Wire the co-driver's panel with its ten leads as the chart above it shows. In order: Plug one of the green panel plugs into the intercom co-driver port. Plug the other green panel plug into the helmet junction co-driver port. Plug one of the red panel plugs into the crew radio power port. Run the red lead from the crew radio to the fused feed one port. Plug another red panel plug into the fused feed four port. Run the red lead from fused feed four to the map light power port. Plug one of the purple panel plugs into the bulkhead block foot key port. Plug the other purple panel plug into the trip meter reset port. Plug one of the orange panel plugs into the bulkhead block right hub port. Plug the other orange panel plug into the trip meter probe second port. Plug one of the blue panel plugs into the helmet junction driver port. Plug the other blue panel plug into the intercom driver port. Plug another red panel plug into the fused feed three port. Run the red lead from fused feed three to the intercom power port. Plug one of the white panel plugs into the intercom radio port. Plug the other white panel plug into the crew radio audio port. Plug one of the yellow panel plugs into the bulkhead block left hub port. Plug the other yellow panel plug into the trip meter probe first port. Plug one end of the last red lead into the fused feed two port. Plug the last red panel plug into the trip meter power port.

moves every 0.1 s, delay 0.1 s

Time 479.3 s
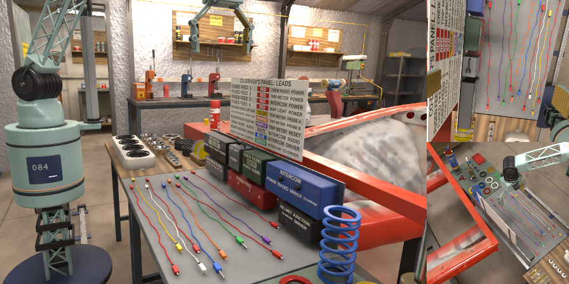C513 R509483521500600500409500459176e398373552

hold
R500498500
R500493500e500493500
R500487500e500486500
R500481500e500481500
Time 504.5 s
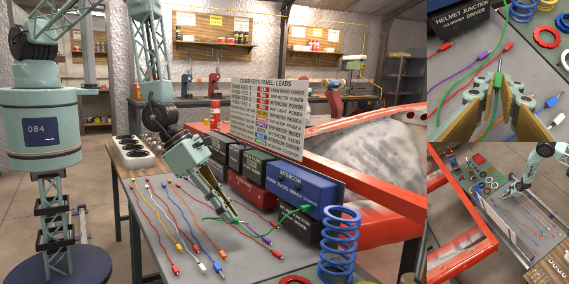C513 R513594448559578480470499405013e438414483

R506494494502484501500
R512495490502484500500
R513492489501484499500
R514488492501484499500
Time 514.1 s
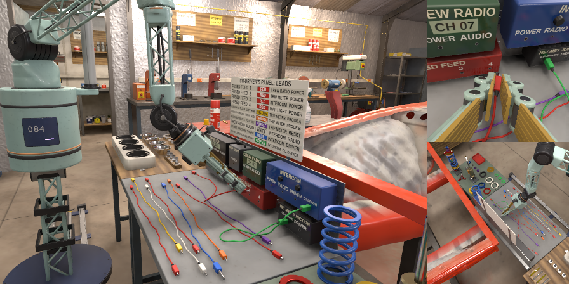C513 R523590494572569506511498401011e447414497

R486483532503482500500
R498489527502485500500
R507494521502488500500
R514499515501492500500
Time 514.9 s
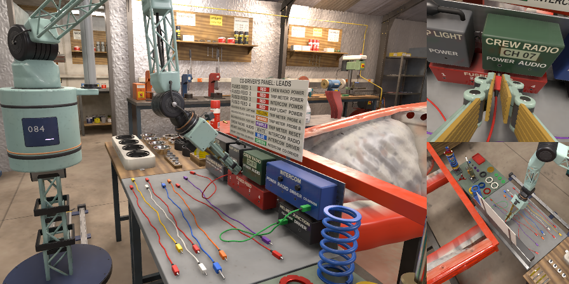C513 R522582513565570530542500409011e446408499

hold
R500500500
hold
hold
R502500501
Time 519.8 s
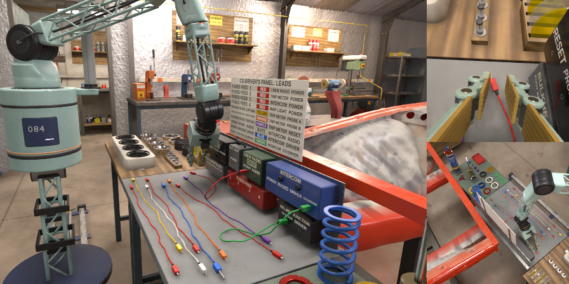C513 R481602592478579558594500535028e469421548

R499505502
hold
R500500500
hold
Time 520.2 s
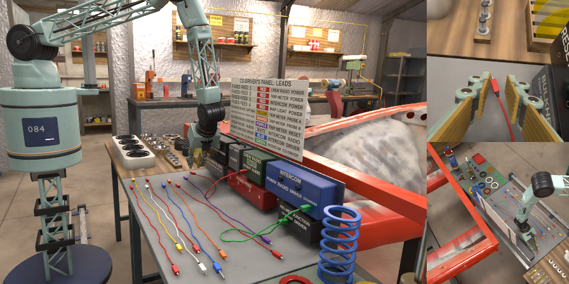C513 R481603592477579557593500536028e469422549

hold
hold
R500504501
R499510502
R499516503500501500500
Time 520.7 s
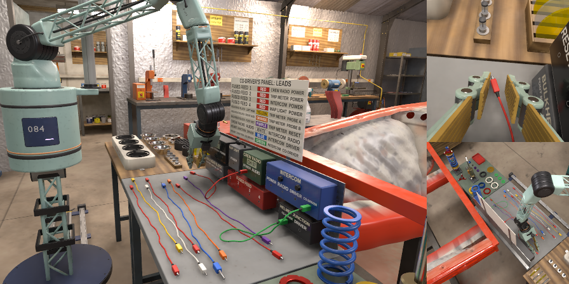C513 R481603592478579557593500536028e469423549

R499518503
R499515501
R500510500
R500504500
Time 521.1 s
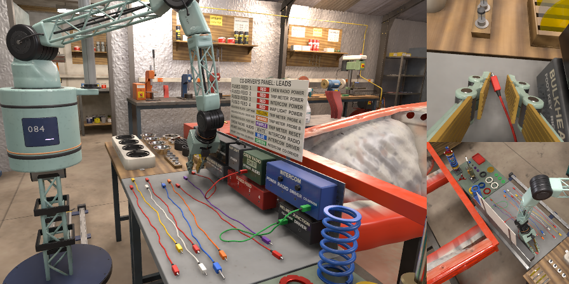C513 R481610594478579557593501536028e471429549

hold
hold
R499500500500500500472
hold
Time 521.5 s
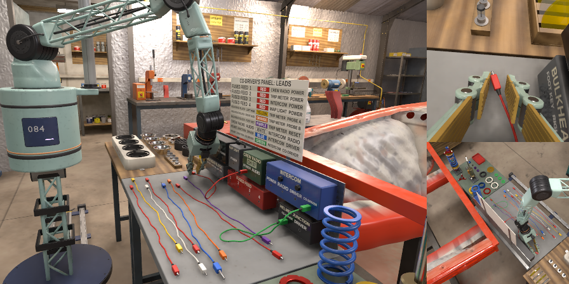C513 R481611593478579557594500535028e472430549

hold
hold
hold
hold
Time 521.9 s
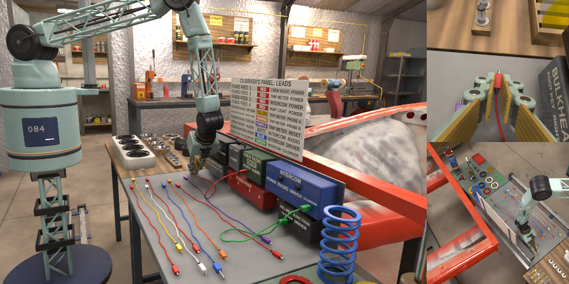C513 R480611593478579557594500535011e472430549

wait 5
R499501500
hold
hold
R500497500500501500500
R499493499
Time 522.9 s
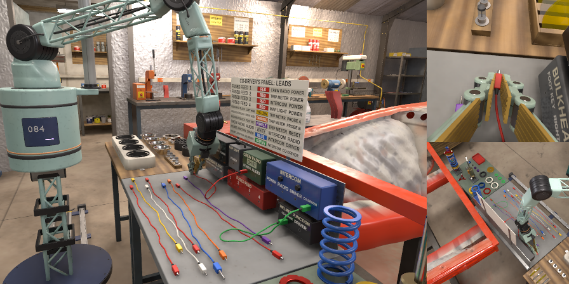C513 R480611593478579558594500535011e472430549

R498487496500502500500
R496482491500504500500
R491476482500507500500
R486474473500510501500
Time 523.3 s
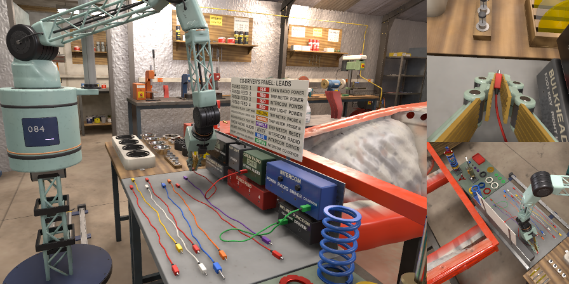C513 R479605591482579558595500530011e470424547

R482473465501512501500
R480474460501513501500
R478475457501514501500
R478475457501514502500
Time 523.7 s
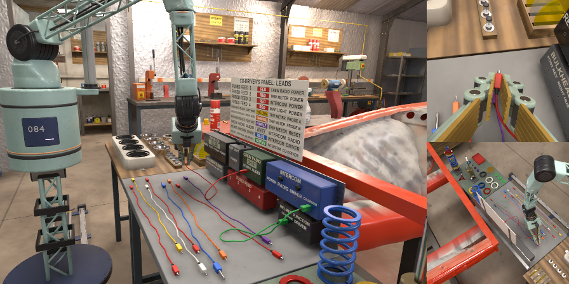C513 R470592572496579561600499508011e458408526

R478475457500514502500
R478476457500514502500
R478479456500514501500
R479483454500514501500
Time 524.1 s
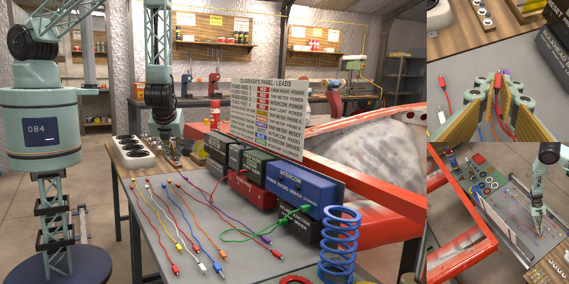C513 R460582553510579561599499484011e444397506

R480487452500514501500
R481490451500515501500
R484492453500515501500
R488493457500515501500
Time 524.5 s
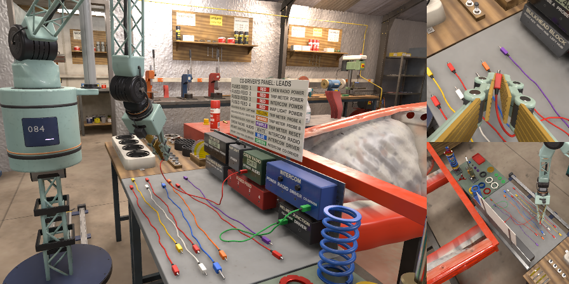C513 R452577532524578557593500462011e428392487

R500496468500515501500
R515498481499515501500
R532501496498515501500
R543502507498515500500
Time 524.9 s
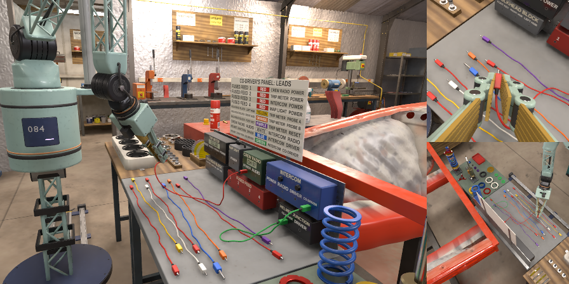C513 R455575523533578552583501445011e423391481

R550503513499516499500
R552505516499516498500
R550511516499515498500
R547517516499515498500
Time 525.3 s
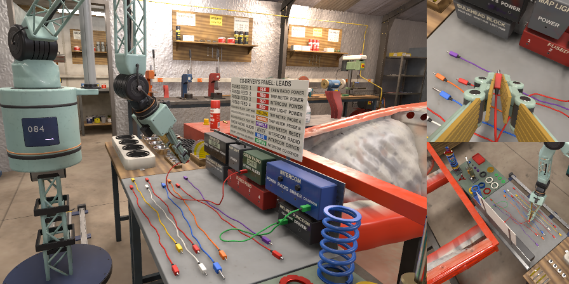C513 R478578529544579542567502426011e436393497

R542526516499514498500
R537532515499513498500
R534536515499512498500
R532536515499511498500
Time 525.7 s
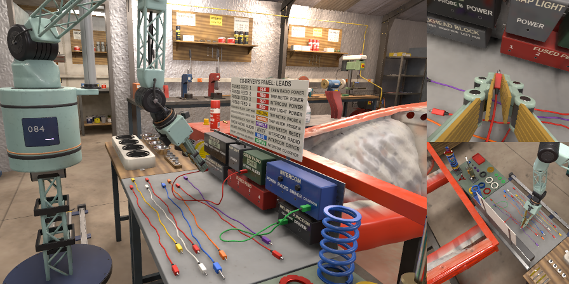C513 R495591536551579534553502415011e450406508

R529531514498510499500
R527523513498508499500
R522515512498505499500
R519510510499503499500
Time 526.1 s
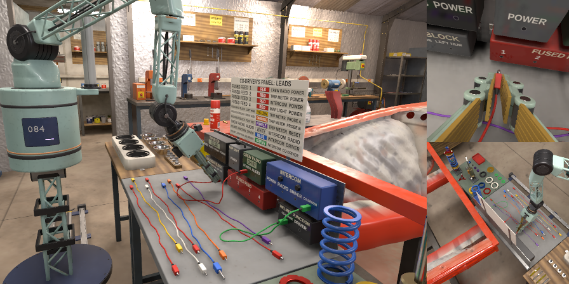C513 R506602541555579527543501410011e459417518

R513505507
R507502504
R503500502
hold
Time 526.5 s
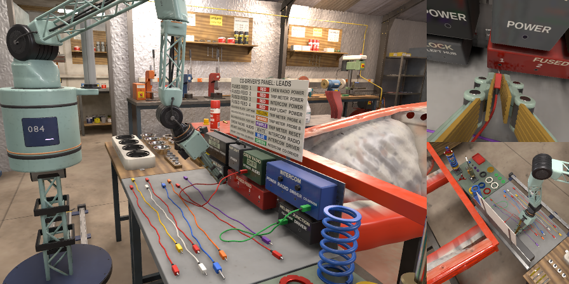C513 R509603543556579526542500409011e460418521

hold
hold
hold
hold
R502500501
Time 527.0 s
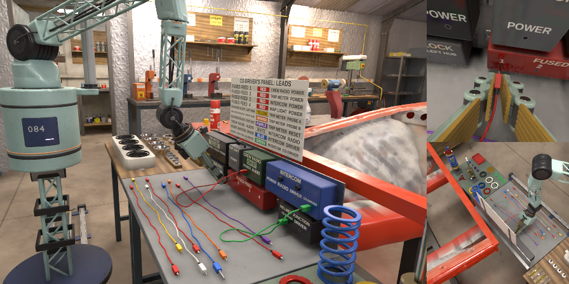C513 R510603543556579526542500409011e461419521

R503500502
R505500503
R507500503
R509500504
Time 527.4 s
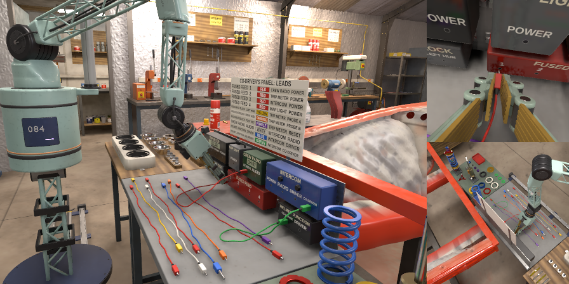C513 R512603544556579526542500409011e461419523

R510500505
R510500505
R510500504500500499500
R508500503
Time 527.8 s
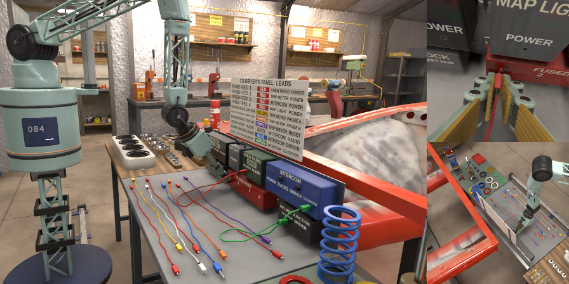C513 R514603545555580526542500409011e462418525

hold
hold
R503500501501500498510
R501500500501500498511
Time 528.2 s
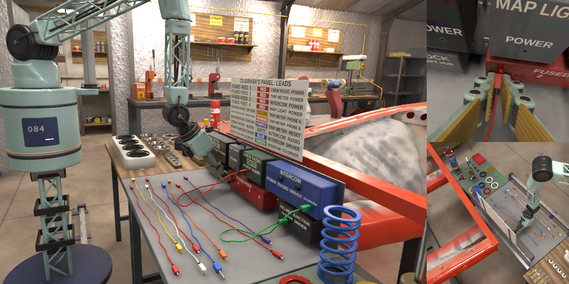C513 R514603545555580525542500409011e462418526

hold
hold
hold
R499500499500500500500
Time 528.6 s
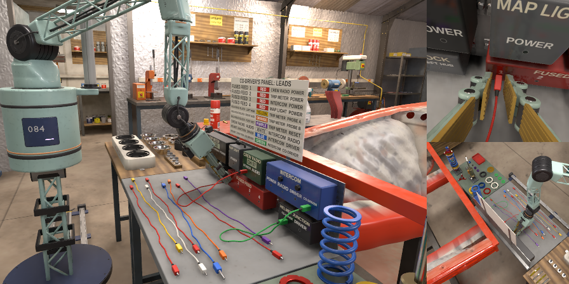C513 R514603545556579526542500409022e462418525

R495498498
R491495496
R484491492
R478487490500500500510
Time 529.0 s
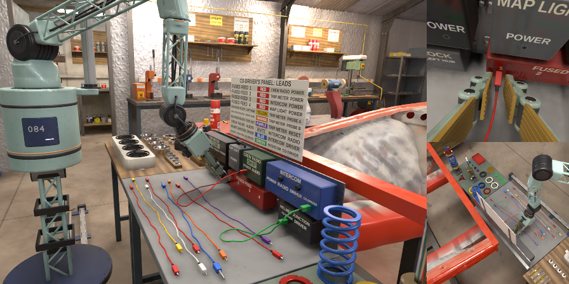C513 R512602544556579526542500409022e461417524

R472480487
R468474486500501500500
R468467485501501500500
R470463485501501500500
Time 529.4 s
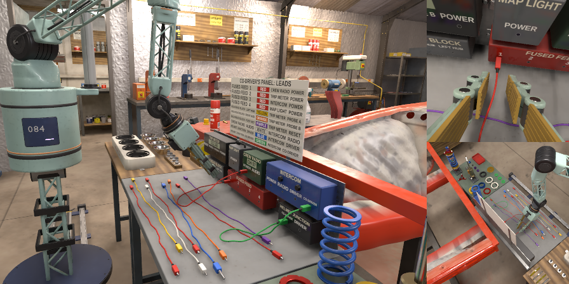C513 R497590537557578524540499408032e452405515

R476465480501503500500
R484469475501504500500
R496478467501505500500
R505486458501506499500
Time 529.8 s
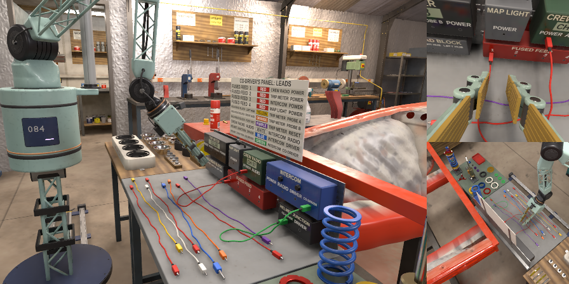C513 R490577528559578521535499406032e444395510

R514494452501507499500
R519498448501508499500
R521500447501509498500
R521500447500509498500
